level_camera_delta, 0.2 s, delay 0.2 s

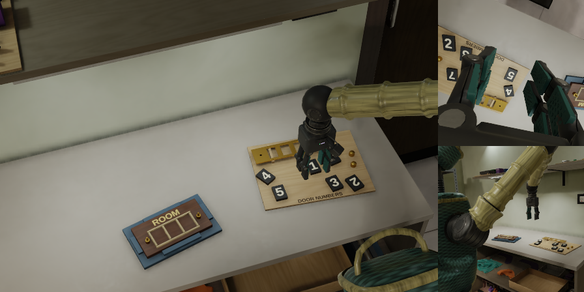R 204 1390 1118, 0 100 -1, -93 0 -36, 50. Camera 2471, -2 76 65, 100 3 0

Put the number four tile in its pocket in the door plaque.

R456563563501485500501
